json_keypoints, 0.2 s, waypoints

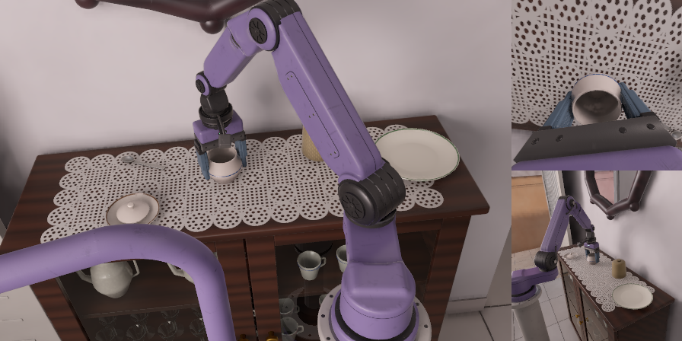R 501 82 38, 0 0 -100, -7 100 0, 76. Camera -377 272 771, 73 -22 -65, -35 -93 -8
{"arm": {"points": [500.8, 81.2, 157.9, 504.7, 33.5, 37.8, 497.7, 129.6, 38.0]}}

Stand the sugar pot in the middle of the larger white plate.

{"arm": {"points": [491.5, 70.3, 183.9, 495.2, 27.5, 63.8, 489.0, 113.7, 64.0]}}
